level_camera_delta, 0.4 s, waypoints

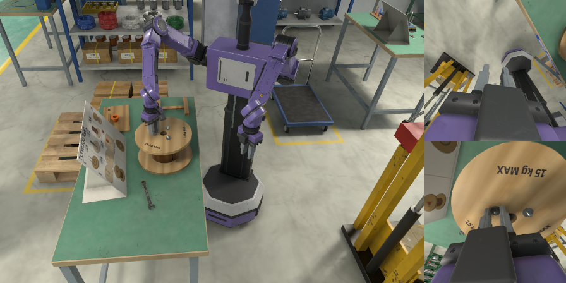R -250 953 1160, 0 100 -1, 61 1 79, 21. L 175 868 931, 0 100 0, -66 0 75, 28. Base. Camera 1981, 2 66 75, 100 -3 0

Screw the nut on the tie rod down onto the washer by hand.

R500500500501381501500 L500500500 B500500500
